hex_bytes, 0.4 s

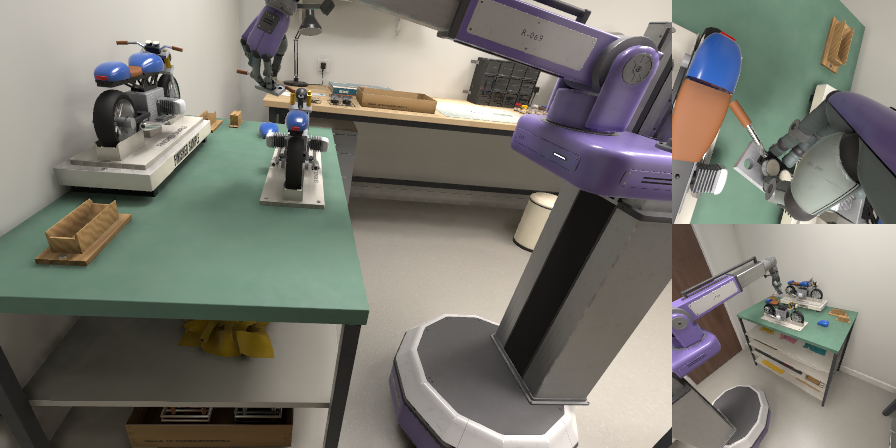R -138 105 832, -9 85 53, -41 45 -79, 16, tips 15 31 122, 24 62 123, 6 62 123, -8 28 65, -17 31 57. Base. Camera 1201, 5 48 88, 99 -11 0

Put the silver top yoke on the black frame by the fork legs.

8C539B99279A6AB41BFC4800800800800800800800800800800800800800800800800800800
